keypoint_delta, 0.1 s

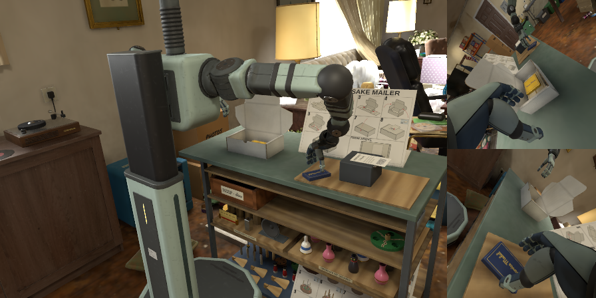R 294 510 1127, -2 100 2, -33 -3 94, 65, tips 13 0 104, 18 78 105, 3 78 105, -11 78 102. L -62 405 1568, 7 100 -4, -89 8 46, 64, tips 12 -1 105, 17 -78 105, 3 -78 105, -11 -78 102. Base. Camera 1283, -3 35 94, 100 9 0

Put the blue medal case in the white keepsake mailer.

R499522499501499495499499504t500500500i500500500m500500500r500500500 L500500500504500498496500502t500500500i500500500m500500500r500500500 B500500500
